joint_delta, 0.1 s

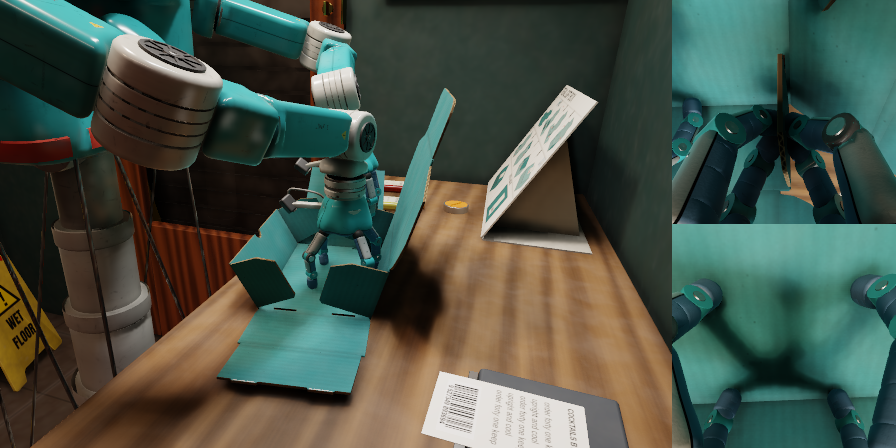R joints 65 14 -75 71 66 -79 25, 446 -17 14, 1 0 -100, 71 70 1, 96, tips 0 -55 123, 58 0 123, 0 54 123, -53 0 123. L joints 68 35 -80 99 58 -76 38, 457 105 66, 24 0 -97, -69 70 -17, 0, tips 0 6 122, 8 0 123, 0 -7 122, -8 0 122. Torso joints 480. Base. Camera 563 -654 340, -19 92 -35, 98 20 1

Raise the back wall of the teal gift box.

R491494497477502513485501t500501500i493500501m500501500r498500501 L487495492504490509503500t500481486i472500477m500528478r528500477 T499 B500500500
